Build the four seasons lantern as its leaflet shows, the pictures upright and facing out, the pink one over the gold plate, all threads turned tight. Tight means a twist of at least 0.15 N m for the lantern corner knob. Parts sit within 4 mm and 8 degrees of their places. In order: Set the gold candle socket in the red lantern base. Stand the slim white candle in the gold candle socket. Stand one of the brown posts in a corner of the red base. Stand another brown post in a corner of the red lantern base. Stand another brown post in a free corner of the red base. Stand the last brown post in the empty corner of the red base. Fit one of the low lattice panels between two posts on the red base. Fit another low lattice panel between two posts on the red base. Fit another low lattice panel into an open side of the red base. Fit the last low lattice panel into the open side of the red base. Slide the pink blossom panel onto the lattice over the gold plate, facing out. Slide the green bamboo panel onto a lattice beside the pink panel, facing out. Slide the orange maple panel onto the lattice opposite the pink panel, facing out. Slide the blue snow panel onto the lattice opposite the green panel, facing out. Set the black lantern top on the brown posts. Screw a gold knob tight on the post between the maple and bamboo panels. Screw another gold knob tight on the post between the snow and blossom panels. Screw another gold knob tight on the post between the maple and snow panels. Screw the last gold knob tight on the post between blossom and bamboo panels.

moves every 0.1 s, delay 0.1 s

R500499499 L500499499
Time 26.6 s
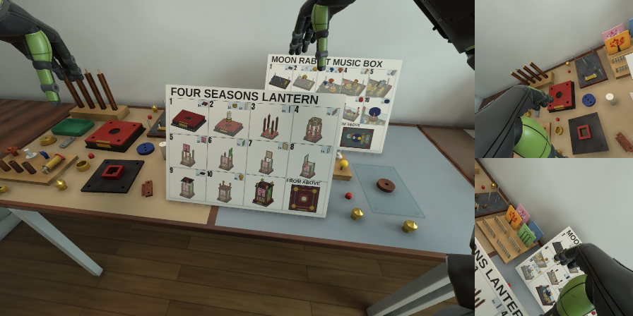C541 R537529373500600500474500597096t515488623i521606624m504606625r487607622l472604602e594524312 L417535348500600499526499403096t515512623i521394624m504394625r487393622l472396602e387527271 E485542

R500497499 L500498499
R500494499e500495500 L500494499e500495500
R500489498e500490500 L500489499e500490500
R500484498e500485500 L500484499e500485500
R500480499e499482501 L499481498e500482500
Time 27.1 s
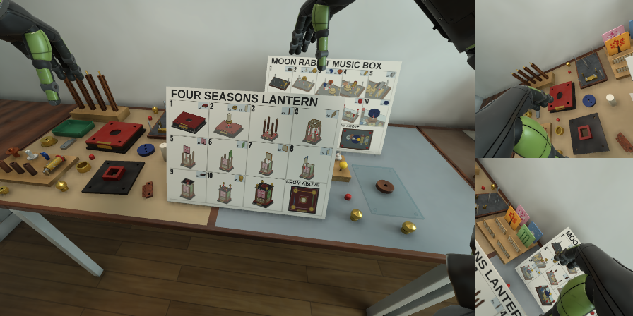C541 R537529373500600499474500597096t515488623i521606624m504606625r487607622l472604602e594523312 L417535348500600499526499403096t515512623i521394624m504394625r487393622l472396602e387526271 E485542

R499475499e498478501 L500476498e501479501
R499474499e498477501 L500474499e502477501
R500475499e498477500 L500475499e501478501
R500478499e499479500 L500478499e500479500
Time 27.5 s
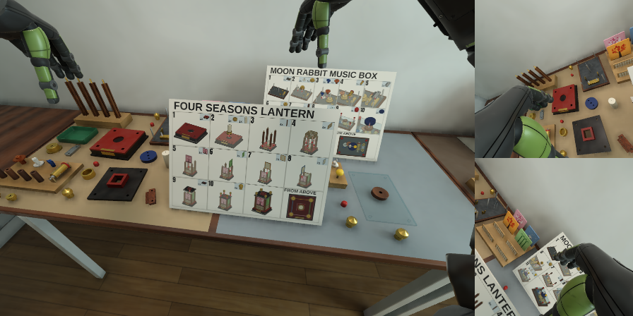C541 R537527373500600499474500597096t515488623i521606624m504606625r487607622l472604602e593522312 L417534348500600499526499404096t515512623i521394624m504394625r487393622l472396602e388525271 E485542

R500478498e500480500 L500478499e500480500
R500478498e500480501 L500478499e500480501
R500478499e500479501 L500478498e500479501
R500478499e500478500 L500478498e500478500
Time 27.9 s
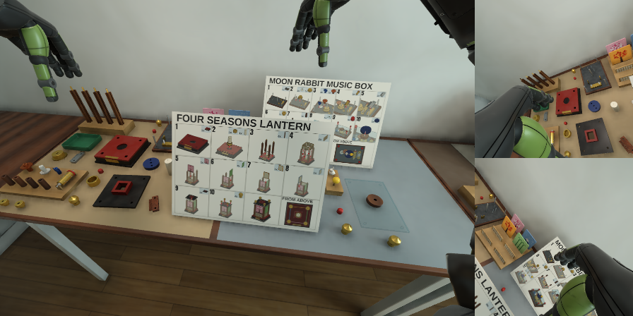C541 R537527373500600500474500597096t515488623i521606624m504606625r487607622l472604602e593522312 L417534348500600499526499403096t515512623i521394624m504394625r487393622l472396602e388525271 E485542

R500477499e499478500 L499477499e500478500
R500477498e499479500 L500478499e500479500
R499479498e499480501 L500479499e500480501
R499479499e500480501 L500479498e500480501
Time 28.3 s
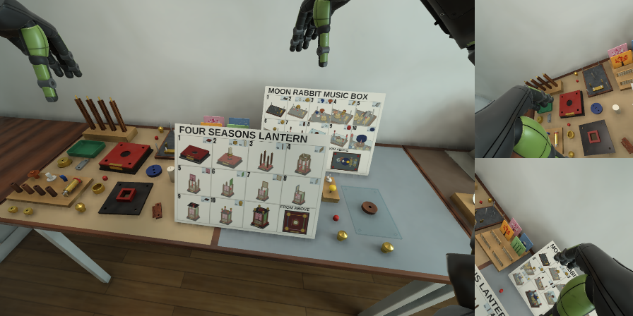C541 R537527373500600499474500597096t515488623i521606624m504606625r487607622l472604602e593522312 L417534348500600499526499403096t515512623i521394624m504394625r487393622l472396602e388525271 E485542

R500476499e499477500 L500476498e501478501
R500476499e499478500 L500477499e501478501
R500478498e499480501 L500479499e500480501
R500477498e499479501 L500477498e500479501
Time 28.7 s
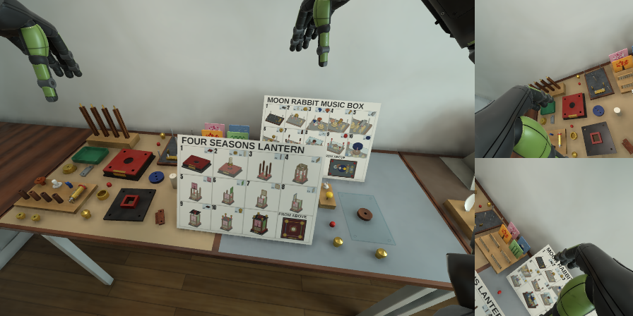C541 R537527373500600499474500597096t515488623i521606624m504606625r487607622l472604602e593521312 L417534348500600499526499403096t515512623i521394624m504394625r487393622l472396602e388525271 E485542

R500478499e500478500 L500477498e500479500
R500479499e500479500 L500478499e500479500
R500478498e499479501 L500478499e500479500
R500477498e499479501 L499477498e500479500
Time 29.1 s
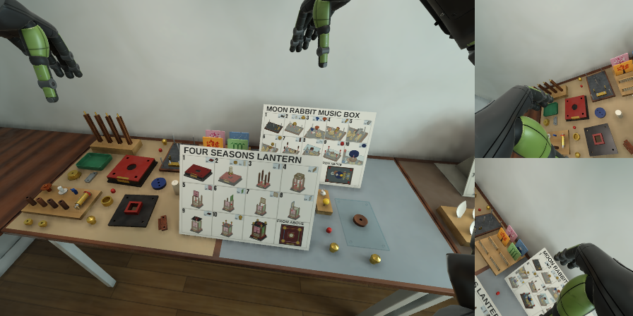C541 R537527373500600499474501597096t515488623i521606624m504606625r487607622l472604602e593523311 L417534348500600499526499403096t515512623i521394624m504394625r487393622l472396602e388526271 E485542

R499478498e499479501 L499478498e500479501
R499480499e500480500 L500481498e499480500
R500485499e502483500 L500485499e499483500
R500490498e501489500 L500490499e499490500
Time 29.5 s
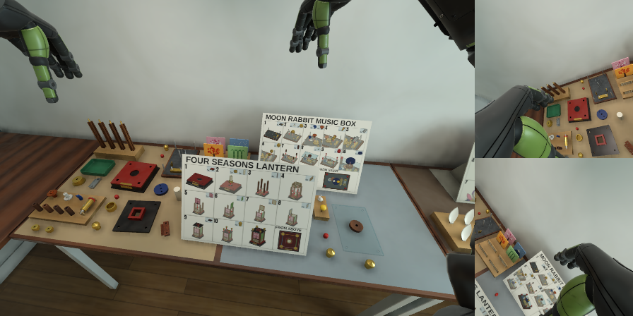C541 R537528373500600499474500597096t515488623i521606624m504606625r487607622l472604602e593523311 L417534348500600499526499403096t515512623i521394624m504394625r487393622l472396602e388526271 E485542

R500494498
hold
hold
hold
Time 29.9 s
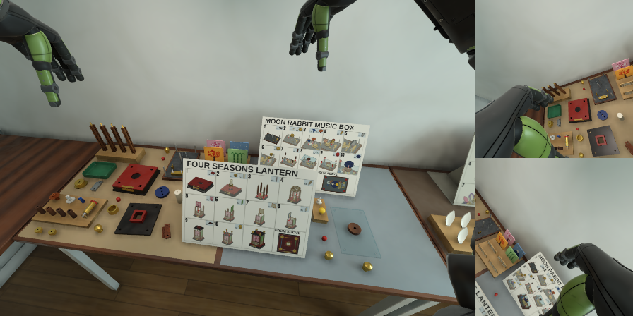C541 R537529373500600499474501597096t515488623i521606624m504606625r487607622l472604602e594523311 L417536348500600499526499403096t515512623i521394624m504394625r487393622l472396602e387527270 E485542

hold
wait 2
R499499499500500501500
R499499498500501502500
R498499498499502503500
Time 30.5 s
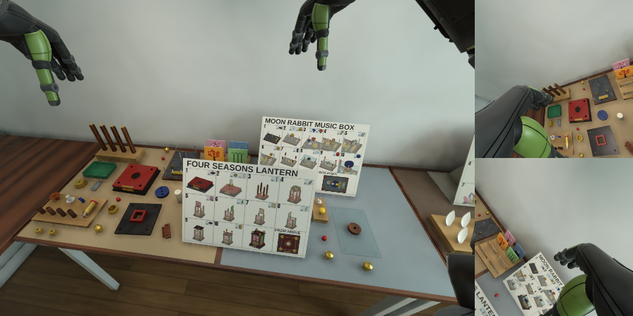C541 R537529373498600499475500597096t515488623i521606624m504606625r487607622l472604602e594524311 L417535348500600499526499403096t515512623i521394624m504394625r487393622l472396602e387526270 E485542

R497499498499503503500
R496500498498503504500
R495500498498504506500
R494500498497505507500
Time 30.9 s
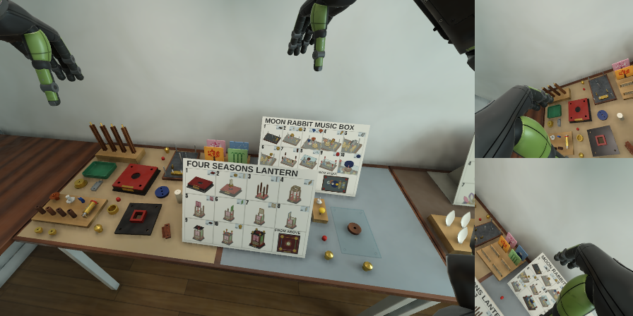C541 R535529372493600497479501598096t515488623i521606624m504606625r487607622l472604602e594524311 L417535348500600499526499403096t515512623i521394624m504394625r487393622l472396602e387526270 E485542

R494500497497505507500
R493500497496506508500e501499499
R493500498496507509500
R492500498496507510500
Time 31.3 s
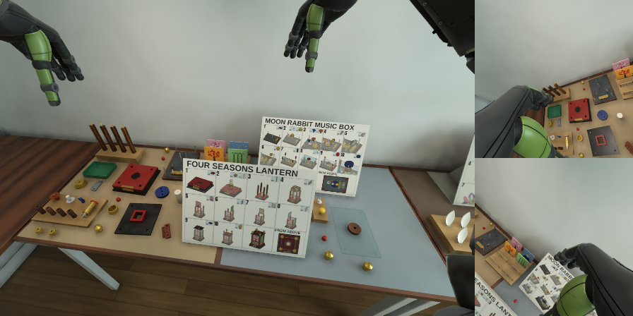C541 R531530372479598493488505599096t515488623i521606624m504606625r487607622l472604602e595524311 L417535348500600499526499403096t515512623i521394624m504394625r487393622l472396602e387527270 E485542

R491500497495508511500
R491499497494509512500
R491499497493510513500e501501500
R490499497492510514500e502502499
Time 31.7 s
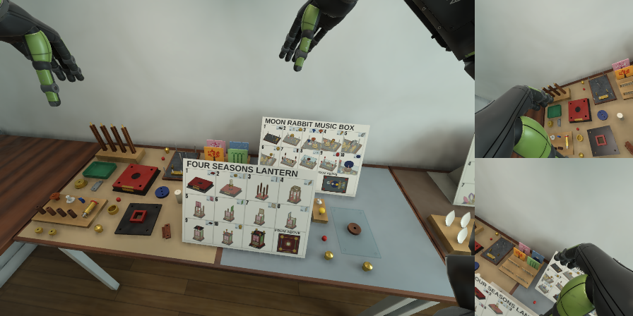C541 R527530371462592488500513599096t515488623i521606624m504606625r487607622l472604602e595526311 L417536348500600499526499403096t515512623i521394624m504394625r487393622l472396602e387527270 E485542

R490498497491511514500e500503501
R490498497490512514500e500503501
R489498497490513515500e501502500
R489498498489513516500e501503500
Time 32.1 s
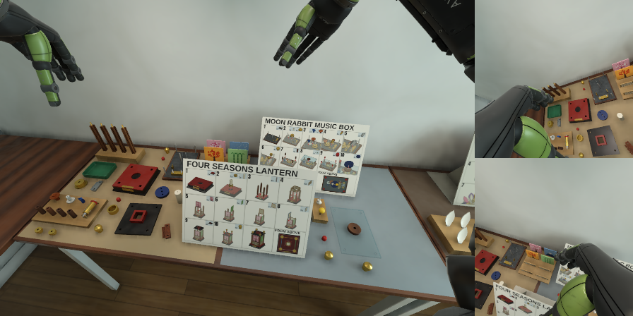C541 R522529370443581485511526596096t515488623i521606624m504606625r487607622l472604602e596527311 L417536348500600499526499403096t515512623i521394624m504394625r487393622l472396602e387527270 E485542

R490497498487513517500e501504501
R490496498486515517500e501503501
R490495498485515517500e501502500
R491496498483516517500
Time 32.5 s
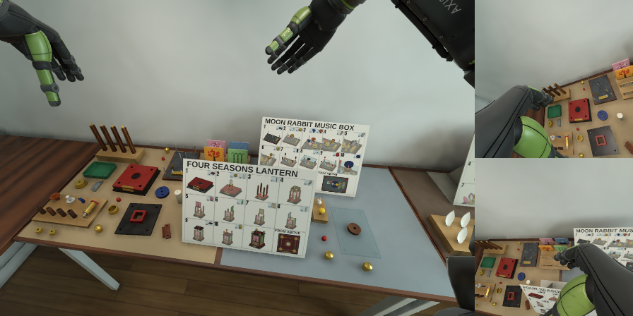C541 R517528370422561485521548585096t515488623i521606624m504606625r487607622l472604602e597528311 L417536348500600499526499403096t515512623i521394624m504394625r487393622l472396602e387527270 E485542

R492495499482516518500
R492495499481516518500
R492495500480517518500
R493494500478517518500
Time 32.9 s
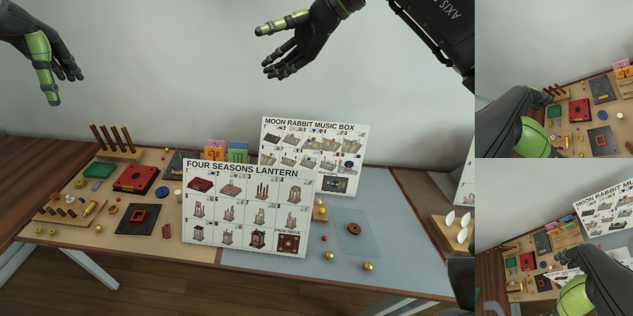C541 R512524371405531494522578559096t515488623i521606624m504606625r487607622l472604602e598530311 L417535348500600499526499403096t515512623i521394624m504394625r487393622l472396602e387526270 E485542

R494494500476517519500e502502499
R494494501475518519500
R494493500474518519500
R493492500473517520500
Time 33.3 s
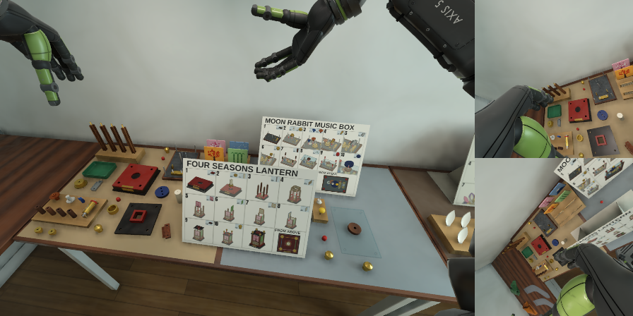C541 R510521372401505514508597521096t515488623i521606624m504606625r487607622l472604602e599531310 L417535348500600499526499403096t515512623i521394624m504394625r487393622l472396602e387526270 E485542

R493491501472517521500
R493489501471516522500
R493486501470516523500e503501498
R491483500468516526500e504501497
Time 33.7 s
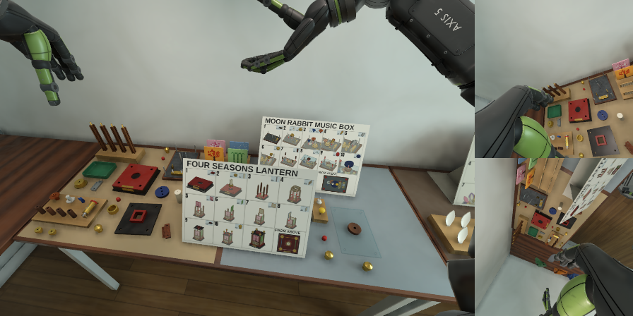C541 R507517374408487536481597485096t515488623i521606624m504606625r487607622l472604602e600533310 L417535348500600499526499403096t515512623i521394624m504394625r487393622l472396602e387526270 E485542

R490479500468515529500e503501498
R491476500467513532500e503503498 L499499498
R492472500467512534500e503502498
R494471500468511535500e503502498
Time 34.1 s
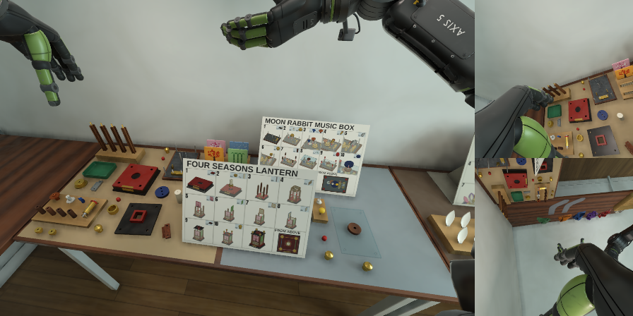C541 R504506376430475567433555451096t515488623i521606624m504606625r487607622l472604602e603534308 L417535348500600499526499403096t515512623i521394624m504394625r487393622l472396602e387526270 E485542

R497471501469510535500e503501498
R501473501470508535500e503502498
R505475501471506536500e503502498
R508478502471505537500
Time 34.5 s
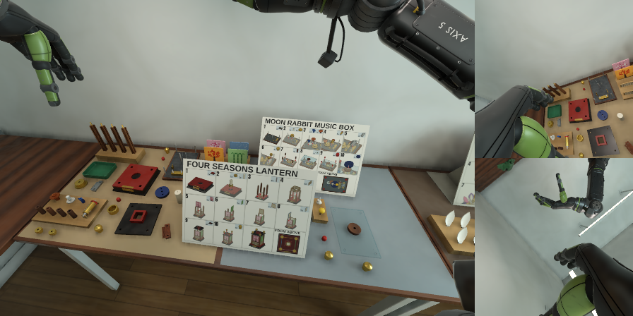C541 R505495378452480586414489450096t515488623i521606624m504606625r487607622l472604602e604534307 L417536348500600499526499403096t515512623i521394624m504394625r487393622l472396602e387527270 E485542

R511480503472505537500
R513483505474505535500
R516486507477506534500e499498500
R518488509480510531500e497495501
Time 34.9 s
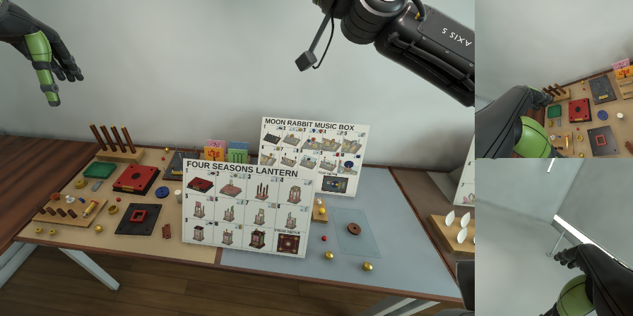C541 R511489382467495594433431473096t515488623i521606624m504606625r487607622l472604602e605533306 L417535348500600499526499403096t515512623i521394624m504394625r487393622l472396602e387527270 E485542

R518492510483514524500e494493503
R517499513484520514500e491489505
R514505512486523500500e487485506
R509510509487523488500e485483506
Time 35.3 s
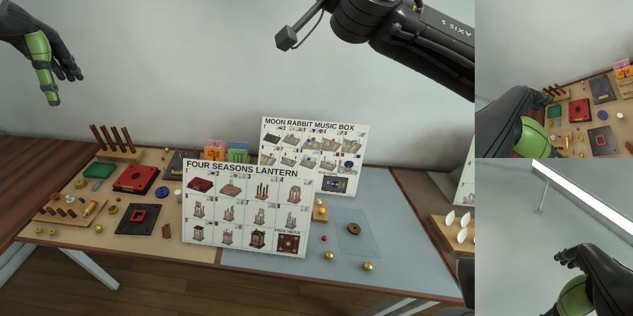C541 R519489387492513599448415507096t515488623i521606624m504606625r487607622l472604602e602529307 L417535348500600499526499403096t515512623i521394624m504394625r487393622l472396602e387527270 E485542

R505514504488520479500e485482505
R502514499488516474500e485482504
R500514494488513472500e485482503
R498516490487509469500e485482502
